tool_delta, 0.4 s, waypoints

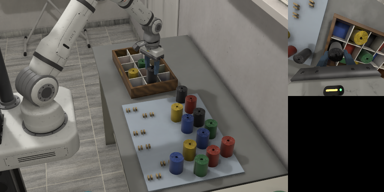R 26 909 1413, 0 100 0, -66 0 75, 49. Base. Camera 1804, -1 60 80, 100 1 0

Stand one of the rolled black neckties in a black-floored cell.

R500500539499500499498
